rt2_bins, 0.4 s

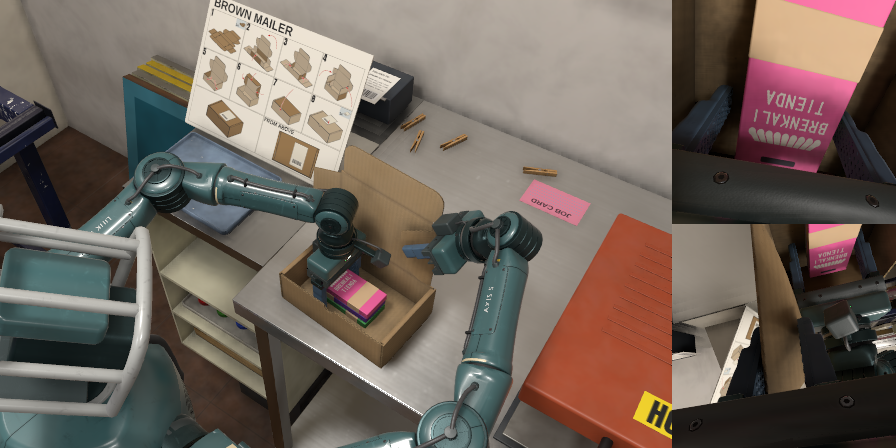R 555 -173 161, 0 76 -66, -100 0 0, 24. L 484 -59 15, 0 -1 -100, -100 0 0, 83. Base. Camera -92 -545 1041, 51 43 -75, 64 -77 0

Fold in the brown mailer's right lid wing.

0 128 129 128 128 128 128 228 128 128 128 128 128 128 61 128 128 128
